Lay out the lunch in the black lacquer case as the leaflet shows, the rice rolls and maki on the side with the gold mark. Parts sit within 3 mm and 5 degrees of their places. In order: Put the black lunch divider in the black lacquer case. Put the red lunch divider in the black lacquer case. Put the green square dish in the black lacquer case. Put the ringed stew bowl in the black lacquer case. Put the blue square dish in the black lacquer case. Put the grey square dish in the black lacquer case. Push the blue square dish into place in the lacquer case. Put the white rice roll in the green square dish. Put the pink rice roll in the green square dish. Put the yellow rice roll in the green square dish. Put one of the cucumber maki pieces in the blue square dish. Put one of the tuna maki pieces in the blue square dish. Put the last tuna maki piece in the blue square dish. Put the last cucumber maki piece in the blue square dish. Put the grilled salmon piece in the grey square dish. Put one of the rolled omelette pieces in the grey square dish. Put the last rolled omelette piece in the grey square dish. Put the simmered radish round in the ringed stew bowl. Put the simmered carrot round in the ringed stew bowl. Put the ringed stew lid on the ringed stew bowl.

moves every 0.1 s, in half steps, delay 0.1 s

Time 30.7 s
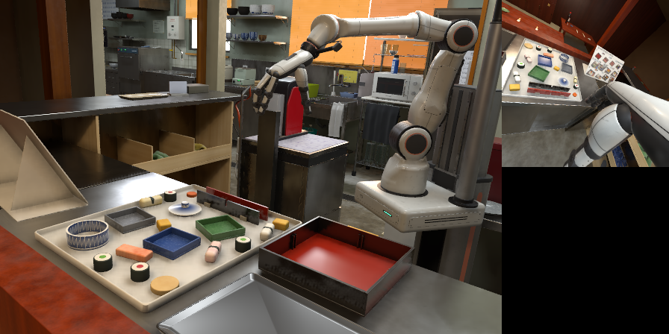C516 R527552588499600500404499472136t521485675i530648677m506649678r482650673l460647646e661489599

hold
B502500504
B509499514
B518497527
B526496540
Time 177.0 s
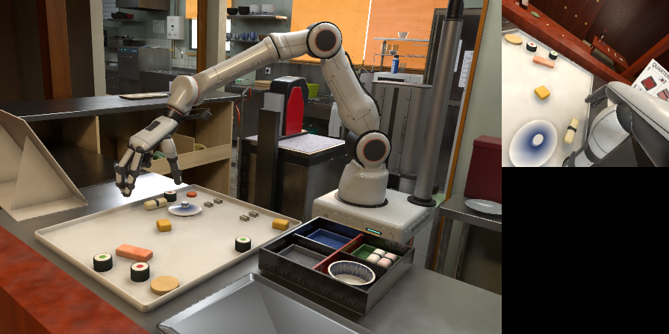C516 R432602534500600500423500436136t521484675i531649677m508638677r485557594l469556585e549498567

Ri493500499m503451438
Ri497500500m502483461
hold
Rm500499495
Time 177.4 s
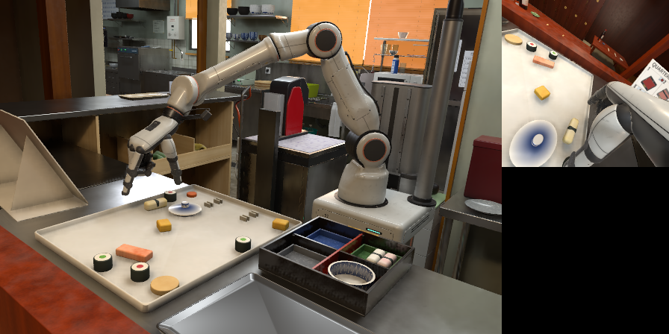C516 R432602534500600500423500436100t521484675i521649676m509562610r485557594l469556585e549498567

hold
Rt500505501i500499500
Rt500512502i500494502
Rt500517501i500489501
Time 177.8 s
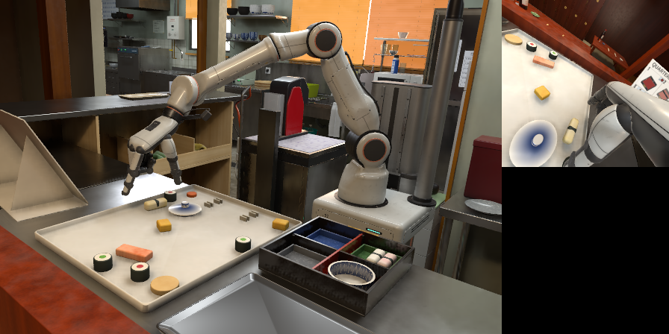C516 R432602534500600500423500436097t521486675i521648676m509561605r485557594l469556585e549498567

Rt500513500i500485501
Rt500511500i500488500
Rt500511500i500489500
Rt500508500i500488500
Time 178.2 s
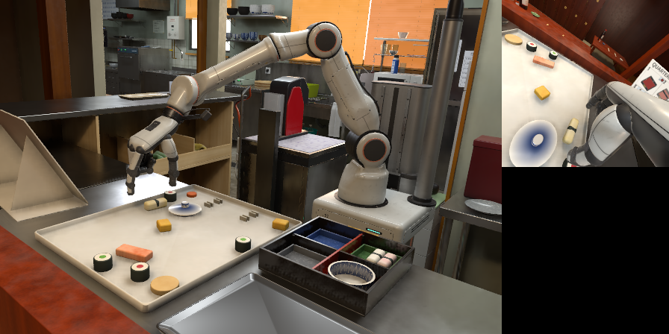C516 R432602534500600500423500436071t521504676i521631678m509561605r485557594l469556585e549498567

Rt500505500i500489500
Rt500504500i500495500
Rt500504500i500496500
Rt500504500i500498500
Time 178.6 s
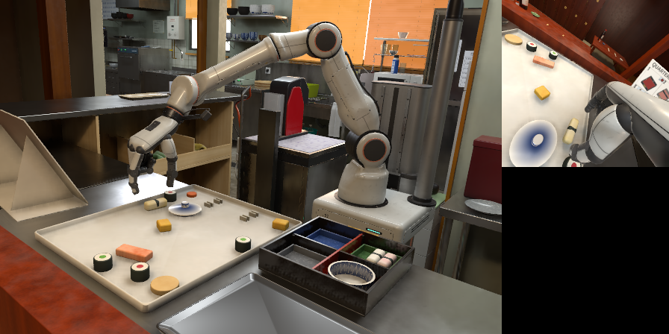C516 R432602534500600500423500436056t521513677i522619678m509561605r485557594l469556585e549498567

Rt500502500i500496500m500500499r500500499l501500499
Rt500499500i500499500m500501500r499500500l501500500
Rt500501500
Rt500501500i500501500m500500501
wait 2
R510514496501496502500
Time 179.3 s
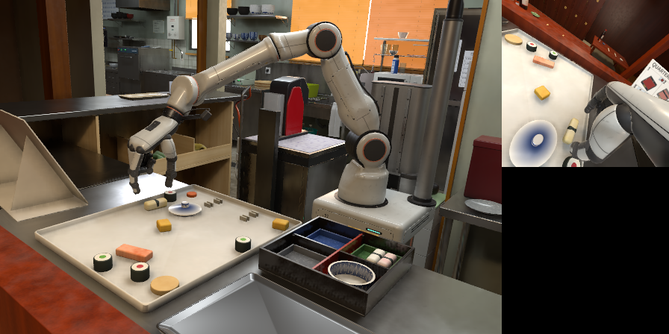C516 R432602534500600500423500436051t522516677i522616678m509562606r484557594l469556585e549498567

R514528491501492502500
R512532493
R507528496
R504526500
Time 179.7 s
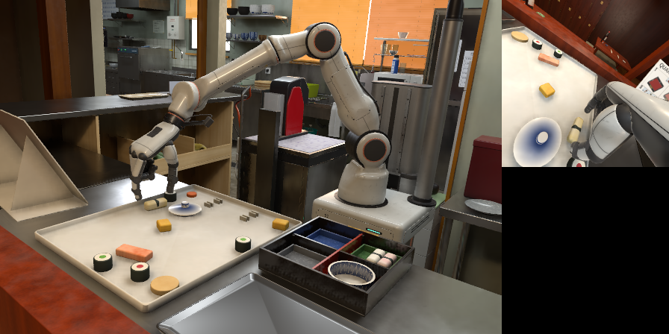C516 R434607533499600500426500433051t522516677i522616678m509562606r484557594l469556585e548498567

R503524501
R503514501
hold
hold
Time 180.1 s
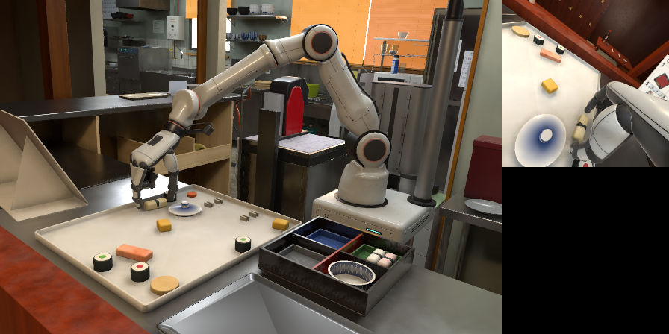C516 R434612532500600500426500433051t522516677i522616678m509562606r484557594l469556585e546500566

Rt500503500i500497500
Rt500508500i500492500
Rt500512500i500488500
Rt500511500i500489500
Rt500500499i500498500m500500499r501500499l501500499
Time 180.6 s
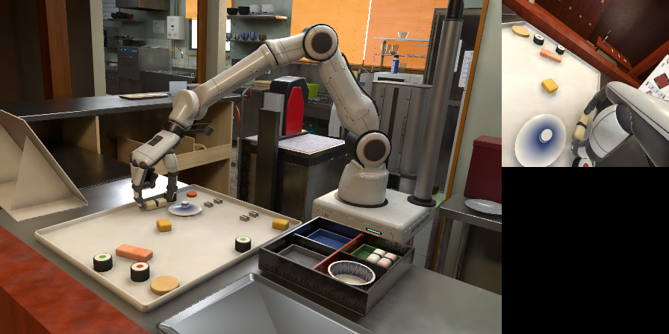C516 R434612532500600500426500433041t522523677i521609678m509562606r484557594l469556585e546499566

Rt500502499i500496499m500500496r501500496l501500496
Rm500499495
Rt500507500i500494499m500500495r500500496l501501496
Rm500500495r500501496l501501496
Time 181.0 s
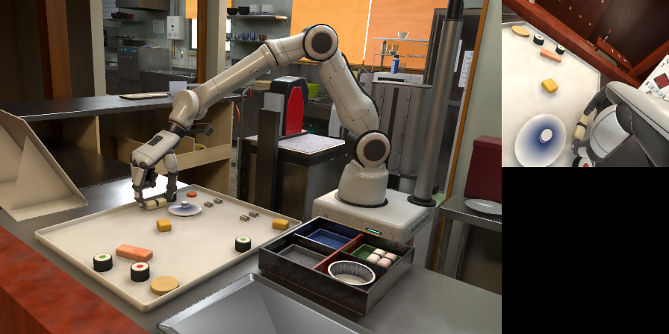C516 R434612532500600500426500433040t521523676i521607678m509561602r485557591l470556582e546499566

Rm500500496r500501496
Rm500500496r500501496l500501497
R503494501m500501497r500501497
R503474501
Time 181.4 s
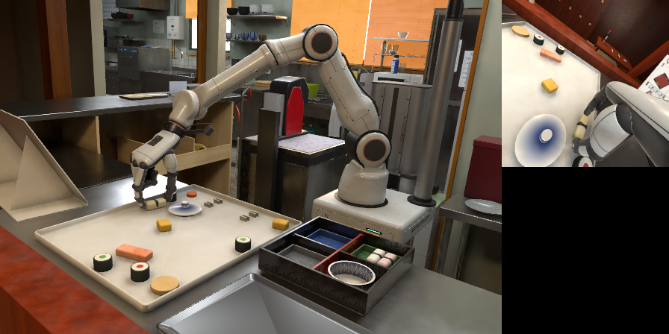C516 R434612532500600500426500433038t521525677i521607678m509561596r486558586l470557577e546499566

R506450498
R528440487500498500500
R554446473
R578462463501498497500t500505500i501494500r500501499
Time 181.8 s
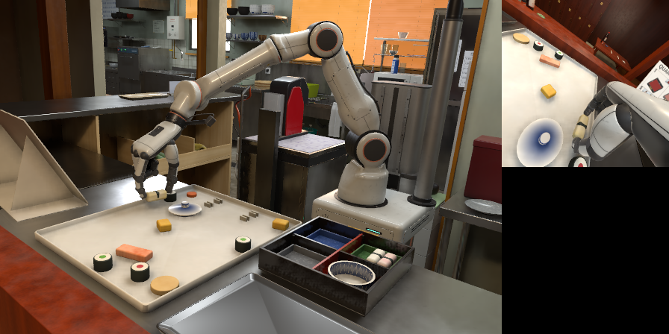C516 R436604531499600500426499433037t521525677i521606678m509562595r486558584l469558576e551497566

R593478456501496497500
R595488452501496497500
R595490452502496496500
R596490454
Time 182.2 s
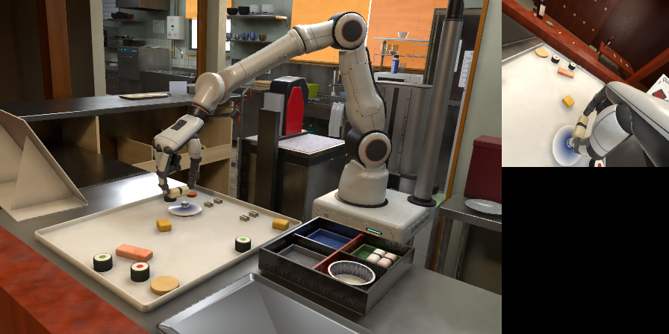C516 R454598522500600500427500432037t521526677i521605678m509562595r486559584l469558576e567490566

R598488453501496497500
R598488453501496497500
R595490452501496497500
R593494453501496497500
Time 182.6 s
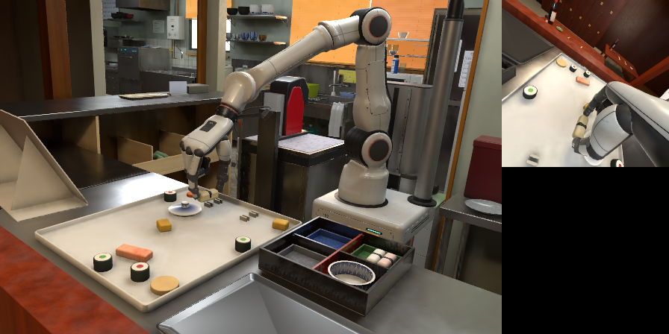C516 R476596512500600501429501430036t521526677i522605678m509562595r486559584l469558576e584486567

R594494455500496496500
R596494454501496494500
R593496453502496496500
R595498452501496497500
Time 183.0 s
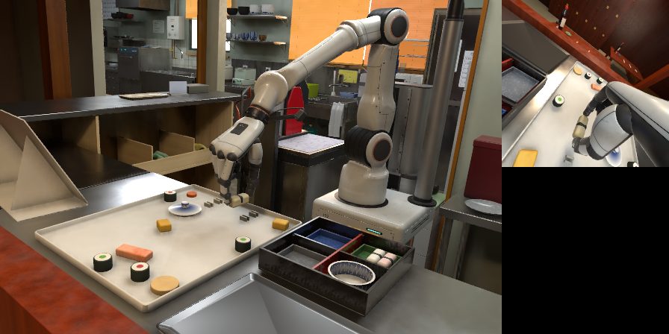C516 R496595501501600502431502428036t521526677i522604678m509562595r486559584l469558576e597486572

R595500452500496496500t501507499i500494499
R595500452500496496500
R593502453501496497500
R593504453501496497500
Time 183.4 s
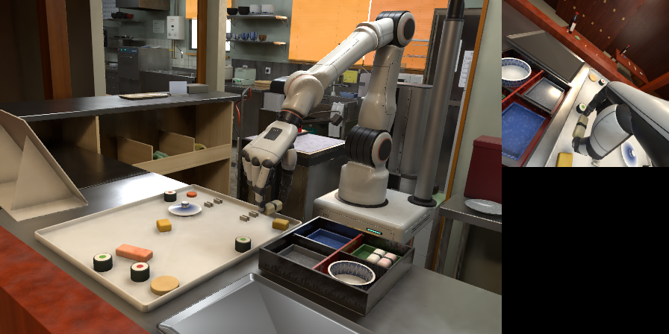C516 R520595489502600503433503426035t522527677i521604678m509562595r486559584l469558576e605487582

R593504453
R593506453500496496500
R594506450
R592506451500496496500
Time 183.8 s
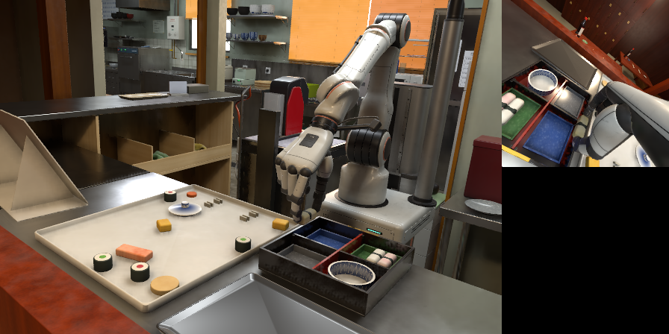C516 R538596480502600504434504425034t522528677i521604678m509562595r486559584l469558576e604488587

R592508454
R585506456501496497500
R576506459
R558504468500498496500
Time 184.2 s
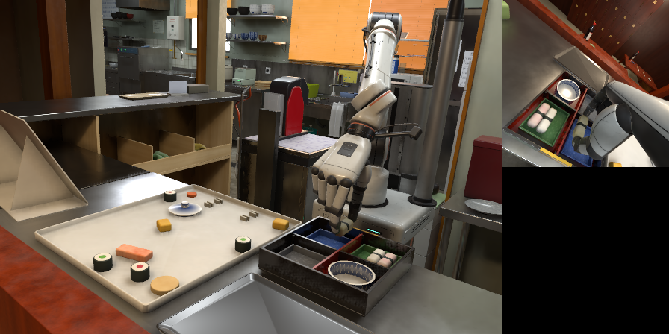C516 R558597470503600504436505423034t522528677i521604678m509562595r486559584l469558576e598487587

R539502480
R521500492
R506500498
hold
